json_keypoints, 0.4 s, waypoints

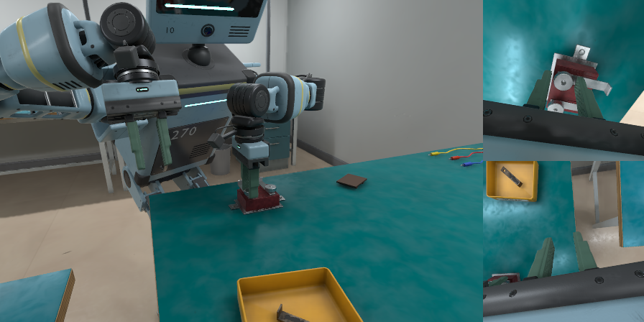R 504 -353 199, 39 -13 -91, -31 -95 0, 30. L 473 -108 55, 0 0 -100, -91 41 0, 36. Base. Camera 913 -550 348, -68 65 -34, 69 72 -2
{"right": {"points": [456.5, -337.7, 308.2, 511.6, -329.5, 199.1, 496.0, -376.7, 198.9]}, "left": {"points": [473.0, -107.8, 175.0, 448.0, -96.4, 54.9, 498.7, -119.2, 55.1]}, "base": [0.0, 0.0, 0.000]}

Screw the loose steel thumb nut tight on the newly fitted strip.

{"left": {"points": [471.4, -107.3, 189.0, 446.9, -95.9, 68.8, 497.6, -118.9, 69.2]}}
